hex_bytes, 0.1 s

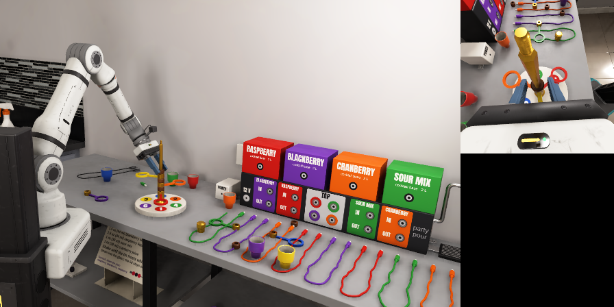R -259 494 1547, 60 75 -28, -43 0 -90, 42. Base. Camera 1518, 1 26 97, 100 -5 0

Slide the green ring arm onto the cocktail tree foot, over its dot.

7F98047B98008008009E6800800800
